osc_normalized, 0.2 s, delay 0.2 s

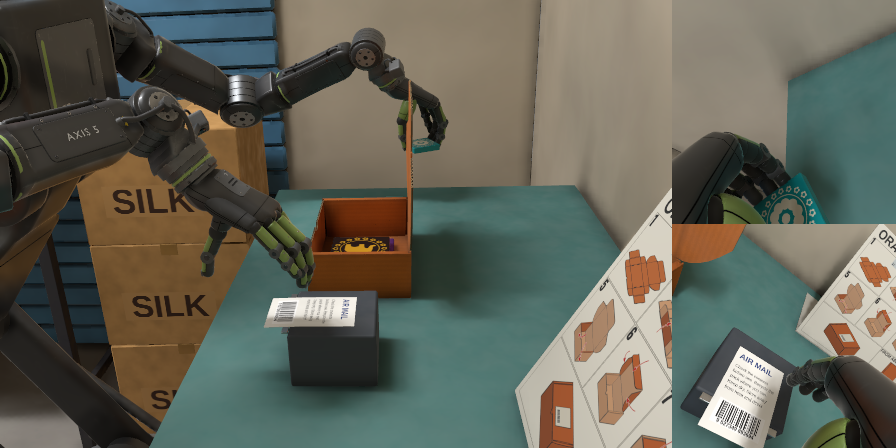R 420 -223 924, 1 0 -100, 100 -2 1, 96, tips 15 -17 120, 21 110 122, 4 111 123, -12 111 119, -28 109 99. L 598 415 911, 1 -1 -100, -90 -44 0, 52, tips 15 -13 124, 20 -80 125, 4 -80 125, -13 -80 121, -27 -88 110. Base. Camera 656 -968 1297, -16 91 -38, 99 15 -5

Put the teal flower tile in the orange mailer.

[-0.008, -0.003, 0.003, 0.003, -0.002, 0.000, -1.00, 0.000, 0.000, 0.000, 0.000, 0.000, 0.000, 0.000, 0.000, 0.000, 0.000, 0.000, 0.000, 0.000, 0.000, 0.000, -0.008, -0.003, 0.007, 0.003, -0.003, 0.000, 0.22, 0.000, 0.000, 0.000, 0.000, 0.000, 0.000, 0.000, 0.000, 0.000, 0.000, 0.000, 0.000, 0.000, 0.000, 0.000, -0.134, -0.056, 0.029]
